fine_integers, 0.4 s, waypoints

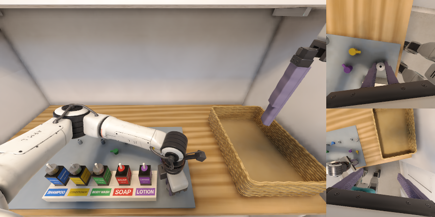R 405 -173 392, 0 0 -100, 0 -100 0, 128. L 355 73 25, 0 1 -100, -80 -60 -1, 29. Base. Head 20 37. Camera 152 30 562, 75 27 -60, 34 -94 0
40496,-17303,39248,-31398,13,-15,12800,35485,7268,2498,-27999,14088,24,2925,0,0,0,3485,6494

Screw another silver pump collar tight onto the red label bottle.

40494,-17305,39248,-31398,13,-15,12800,35427,7753,10164,-29975,9201,-29,2072,-1,0,2,3478,6495
